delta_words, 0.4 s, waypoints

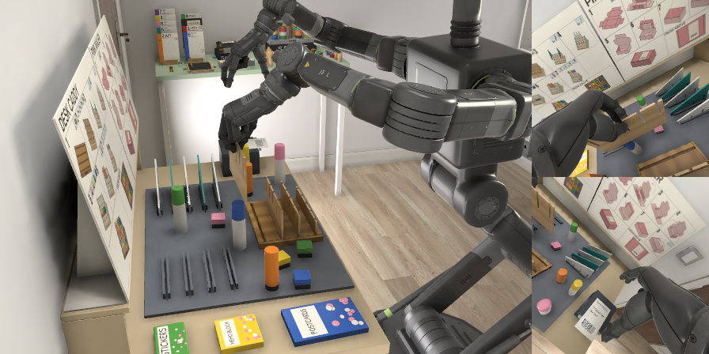R -58 397 1434, 0 100 0, -93 0 -36, 96, tips 15 -12 123, 24 105 124, 6 106 125, -10 40 66, -21 39 60. L -71 433 1055, -15 98 15, 97 12 22, 0, tips 15 -41 124, 24 -55 125, 6 -54 126, -10 -43 56, -22 -41 51. Base. Camera 676, -1 44 90, 100 2 0

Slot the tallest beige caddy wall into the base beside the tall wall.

R right 0 tipaway 0t500500500i500500500m500500500r500500500l501500500 L right 37 down 42 away 46 tipright 1t502483493i498509496m499509495r500500500l501500500 B500500500
